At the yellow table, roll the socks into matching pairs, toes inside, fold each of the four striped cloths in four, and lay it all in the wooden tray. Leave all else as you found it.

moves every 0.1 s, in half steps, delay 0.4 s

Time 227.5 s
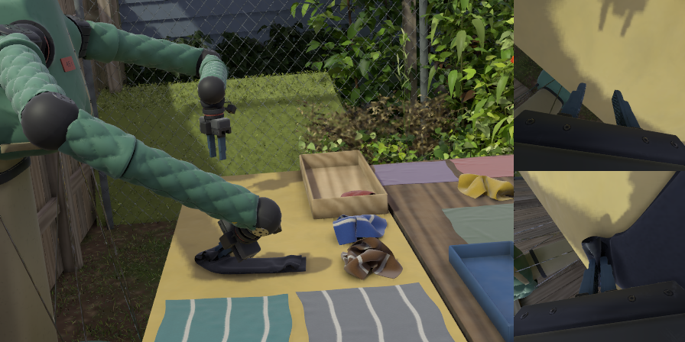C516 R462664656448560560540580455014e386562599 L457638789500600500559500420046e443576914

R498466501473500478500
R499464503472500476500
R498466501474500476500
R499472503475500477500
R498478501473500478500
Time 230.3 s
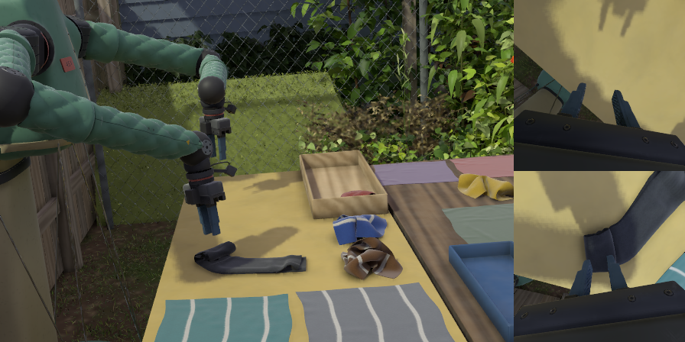C516 R458654661511599487565483426026e367547590 L457638789500600500559500420046e443576914

R489520510496510495500
R487526511494514496500
R488530509494512496500
R494532507494510496500
R498530501
R500530500497504499500
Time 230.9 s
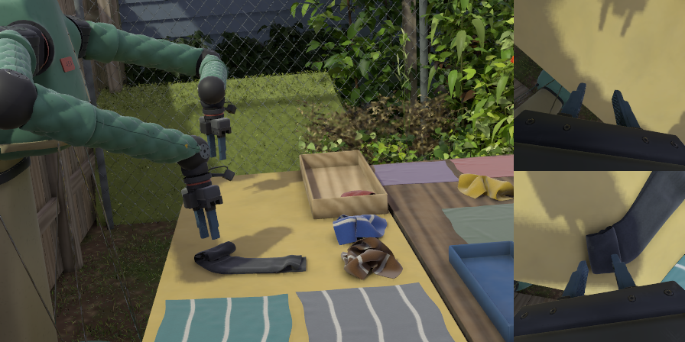C516 R456657662512598485561481423040e368548590 L457638789500600500559500420046e443576914

R501524497
R500516500
R499506498
hold
hold
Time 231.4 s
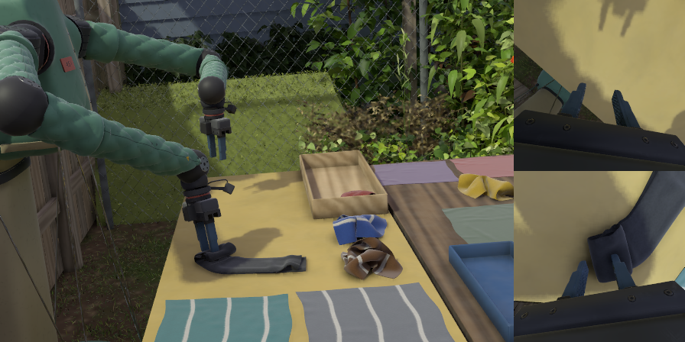C516 R455666663513597480554476420040e372552592 L457638789500600500559500420046e443576914

hold
hold
hold
R498500501
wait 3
R499500503
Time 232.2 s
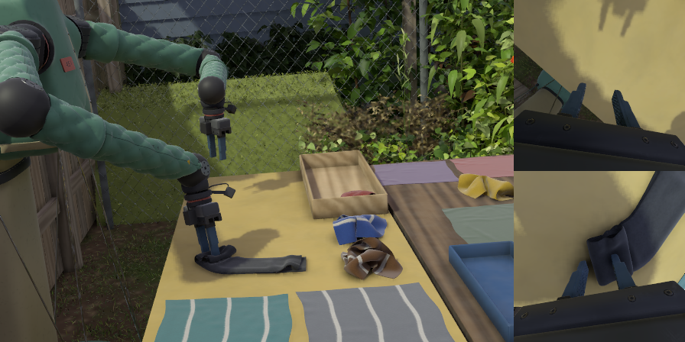C516 R456668662513597480554476420040e373553592 L457638789500600500559500420046e443576914

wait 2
R498498501
R498498501500500500460
R499500498493500494500
R501500497485498488500
R500500500486498490500
R499500503492500496500
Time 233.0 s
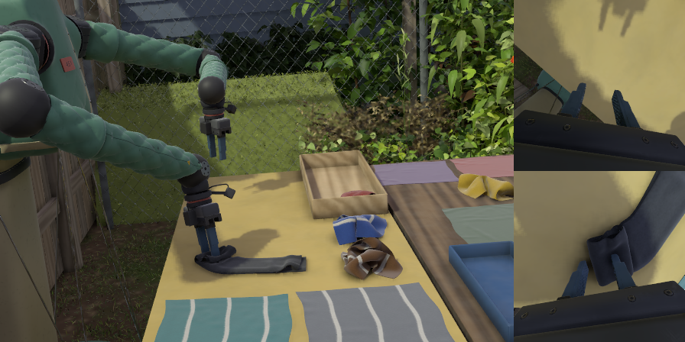C516 R456669662513597480554476420040e373553592 L457638789500600500559500420046e443576914

hold
hold
hold
hold
hold
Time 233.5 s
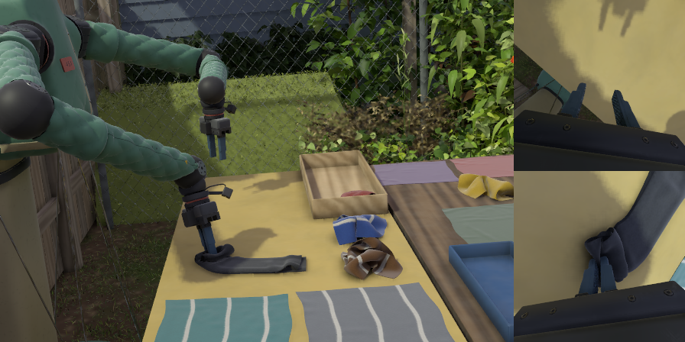C516 R456668662519594472553466422007e375554593 L457638789500600500559500420046e443576914

R497500503
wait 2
R498494501506498504500
R498484501512496510500
R502476499520494514500
R504470499525494516500
R505468496528494519500
R504470499527492520500
R508474497524490519500
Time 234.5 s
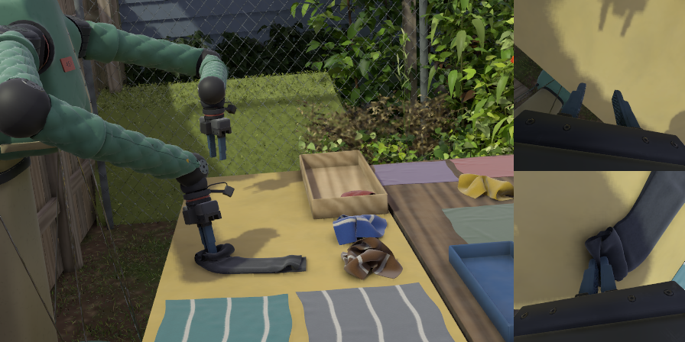C516 R456667661515596477556473421006e373553592 L457638789500600500559500420046e443576914

R508480497522488520500
R509484495523486521500
R509486495521486522500
R510486492520484520500
R510486492520484520500e539502513
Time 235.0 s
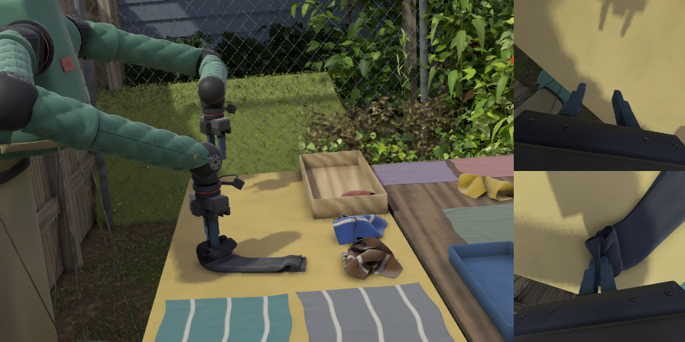C516 R458660660499600501564501423006e369549590 L457638789500600500559500420046e443576914

R510486492518484521500
R512488493518484521500
R512492491518484521500
R514492491521484522500
R514494491518482521500
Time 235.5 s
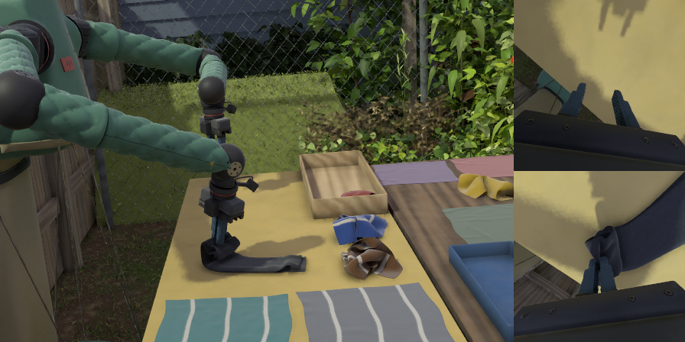C516 R461657658478596518571528435006e373549591 L457638789500600500559500420046e443576914

R514498491515482522500
R515502490513480523500
R515506490512478521500
R517510487510478522500e575524542
R516512486510478522500e577526546
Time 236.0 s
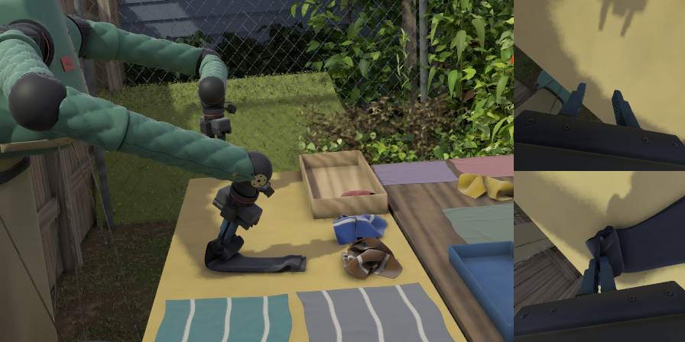C516 R465656655457586528572552453006e382551595 L457638789500600500559500420046e443576914

R519512487510478522500e581530551
R517512487510480520500
R519516489506480517500
R519518487503482514500
R514516491502486510500
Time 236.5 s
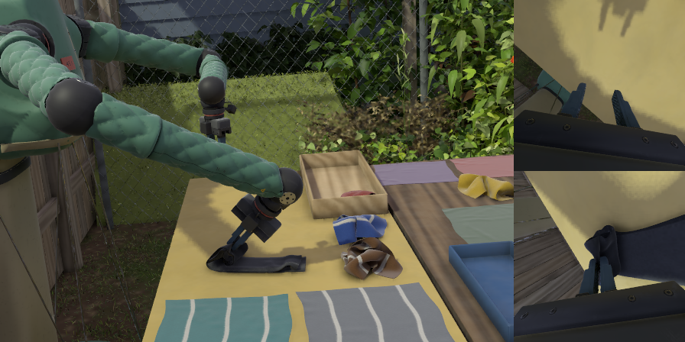C516 R470659651435572527566570473006e398556604 L457638789500600500559500420046e443576914

R508510493502490506500
R503504497501494504500
hold
hold
R496496501
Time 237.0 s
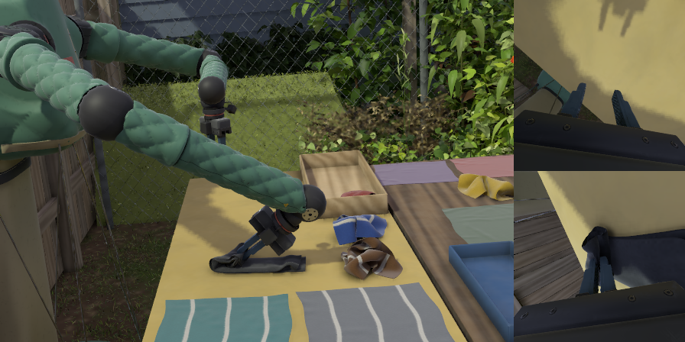C516 R475664648423561519559579486006e411562614 L457638789500600500559500420046e443576914

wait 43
R500496500
R508496499499504498500
R514496497499506498500
R510496498500504500500
hold
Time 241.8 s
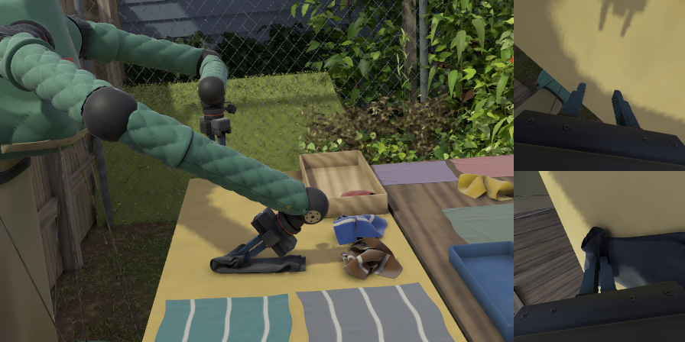C516 R475665648422560518558580487006e412563615 L457638789500600500559500420046e443576914

hold
hold
R506492500499500498521
R516488496
R528482494498500494500
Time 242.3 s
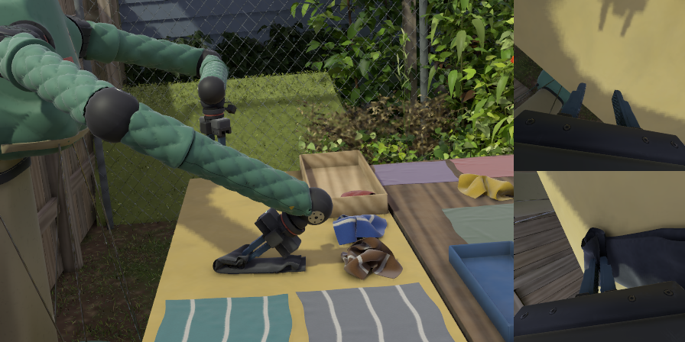C516 R478665647423560521558580485006e413564616 L457638789500600500559500420046e443576914

R531480493497500491500
R524476495496500484500e511486507
R510474498494500479500e492476490
R500468500491500471500e476470475
R497464499490500467500
R496462501489500466500
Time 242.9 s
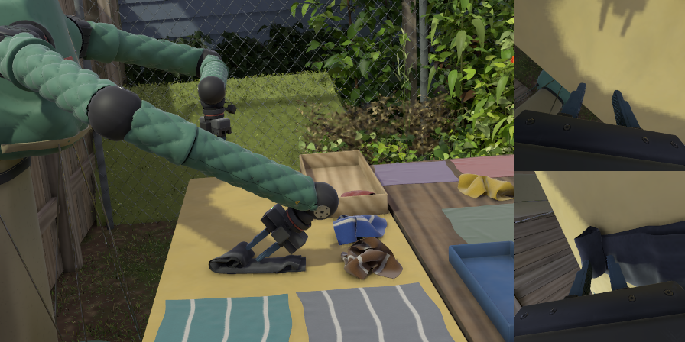C516 R482663646424562520560578484027e415563617 L457638789500600500559500420046e443576914

R499464503491502465500
R499472503492502467500
R498478501492500467500
R495488504489500466500
R491492503489500466500e460486479
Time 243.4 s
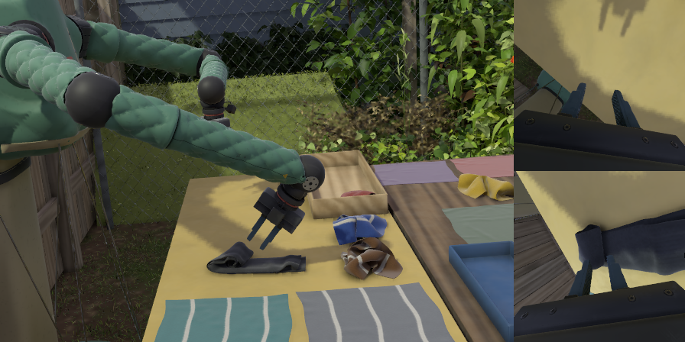C516 R485655645444581515579558480027e405553607 L457638789500600500559500420046e443576914

R485496506491500465500e458490479
R477496506492500467500e454494479
R469500509492500467500e449498478
R466500511489500466500e447496479
R460502513489500466500
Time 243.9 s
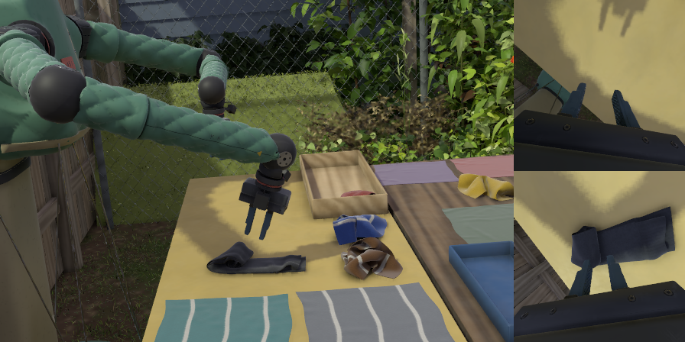C516 R484651645469595508591533476027e390548599 L457638789500600500560500420046e443576914

R458504513492500467500
R464504511494500472500
R474502510495500481500
R488500507
hold
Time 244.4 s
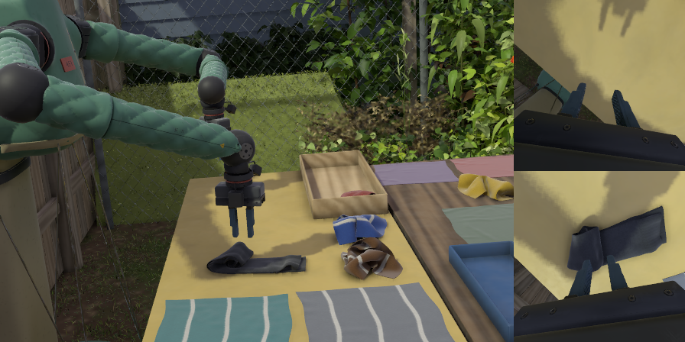C516 R478651647499600500597501475027e373545591 L457638789500600500559500420046e443576914

hold
hold
R489498504499506498519
R481502507499514496500
R476508511499522496500
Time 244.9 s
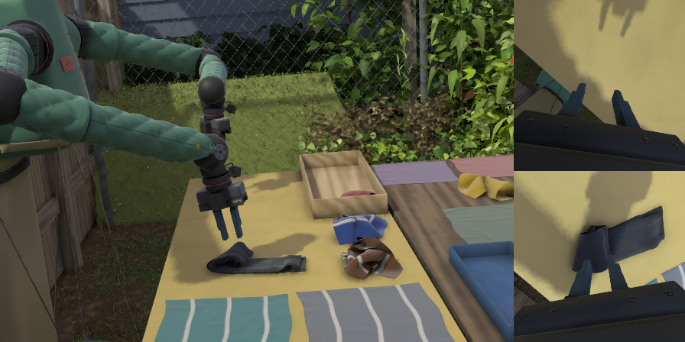C516 R471653649517599496595483475027e365546589 L457638789500600500560500420046e443576914

R476512511498528494500
R477514508496530495500
R477518508496530495500
R484518508496530495500
R488520507498530494500
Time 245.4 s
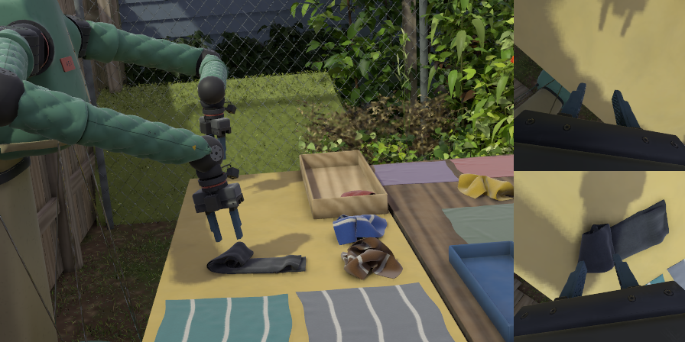C516 R469654650518598494593481469046e364546589 L457638789500600500559500420046e443576914

R491520505499524496500
R494522502499518496500
R498526501497510499500e531510510
R500526500
R504520499
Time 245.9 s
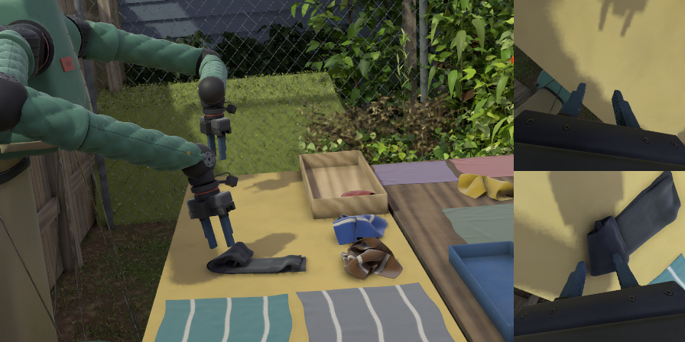C516 R464659651519597486580476445046e364549589 L457638789500600500560500420046e443576914

R501516497500500500500
R500506500
hold
hold
hold
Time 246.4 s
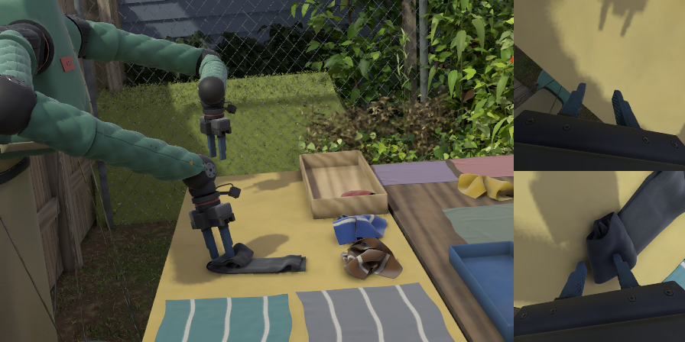C516 R464666651519597483573474437046e368551590 L457638789500600500559500420046e443576914

hold
R498500501
hold
R498500501
hold
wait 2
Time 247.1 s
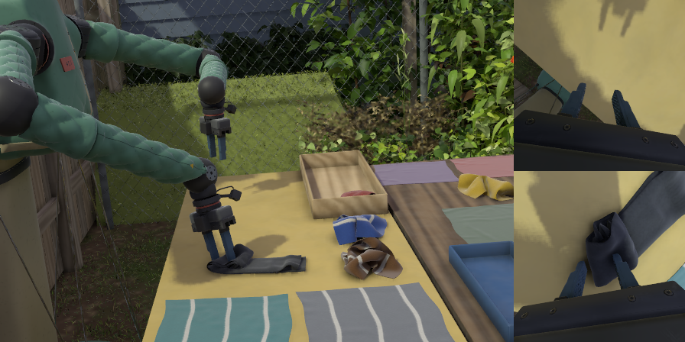C516 R464668651519597483573474437046e368552590 L457638789500600500559500420046e443576914

R500500500496502495460
R502500499489502487460
R502500499486500486460
R500500500492500490490
R500498500497500497495
hold
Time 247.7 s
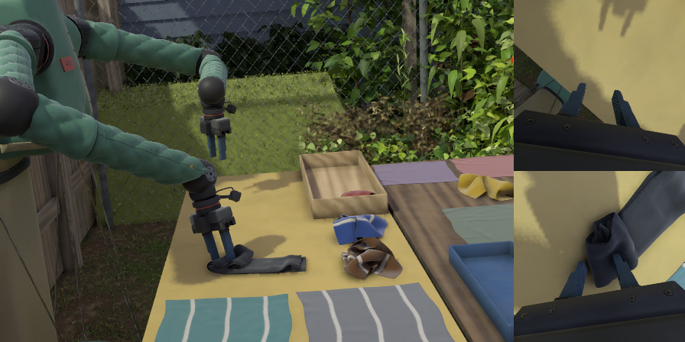C516 R464668651521596482573473437046e368552590 L457638789500600500559500420046e443576914

R499498503500500500490
R498498501500500500495
hold
R498500501500500500494
hold
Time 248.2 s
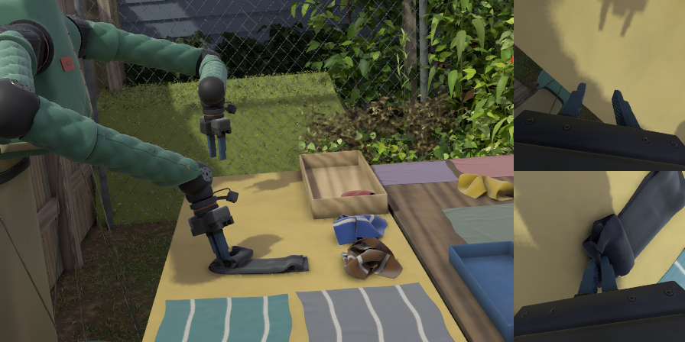C516 R465669650527593476571464439008e369553591 L457638789500600500559500420046e443576914

hold
hold
hold
hold
R498490501505500507500
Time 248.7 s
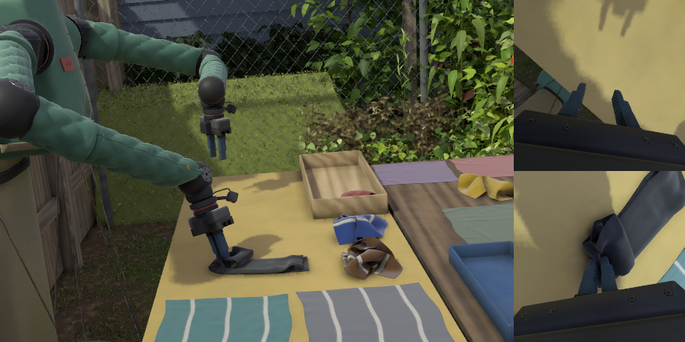C516 R465669650527593477570464439008e368553591 L457638789500600500559500420046e443576914

R500482500511498513500
R504474499515496518500
R504468500519494523500
R504466500520494525500
R506470500520494527500
R508474499520492525500
R511476500520490525500
